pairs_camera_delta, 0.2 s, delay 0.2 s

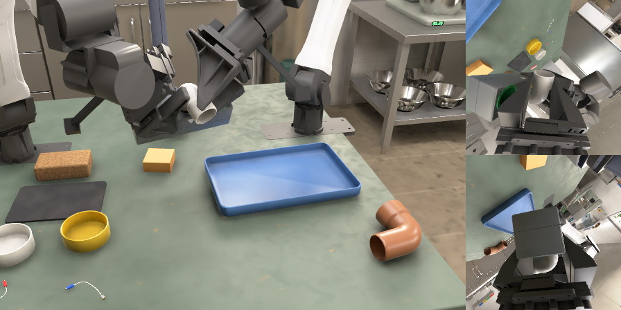R -108 -61 734, 61 13 79, -37 -83 42, 50. L -38 -70 682, -69 71 -10, -16 -29 -94, 36. Camera 478, 0 -85 -53

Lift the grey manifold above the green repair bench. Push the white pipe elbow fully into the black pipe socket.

R: position x=+1 y=+0 z=+0 rotation rx=+0.2 ry=+0.2 rz=+0.0 grip=-10 | L: position x=-4 y=+4 z=+0 rotation rx=-2.2 ry=+3.3 rz=+5.7 grip=-4
